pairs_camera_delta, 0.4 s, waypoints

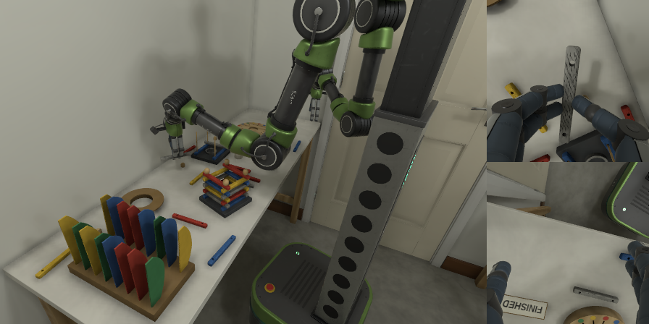R 364 -257 1447, -5 87 50, -10 49 -86, 126, tips 0 -75 145, 12 75 147, -12 74 147. L -262 -31 1060, -6 87 50, -49 -46 74, 8, tips 0 13 144, 12 -12 146, -12 -12 147. Base. Camera 1381, 5 -87 -50

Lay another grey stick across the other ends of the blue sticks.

R: position x=+0 y=+0 z=+1 rotation rx=-0.1 ry=+0.0 rz=-0.3 grip=-1 thumb thumb_x=+0 thumb_y=+0 thumb_z=+0 index index_x=+0 index_y=+0 index_z=+0 middle middle_x=+0 middle_y=-1 middle_z=+0 | L: position x=+63 y=-75 z=+37 rotation rx=-2.1 ry=+36.1 rz=+20.4 grip=-8 thumb thumb_x=+0 thumb_y=-19 thumb_z=-9 index index_x=+0 index_y=+15 index_z=-7 middle middle_x=+0 middle_y=+17 middle_z=-7
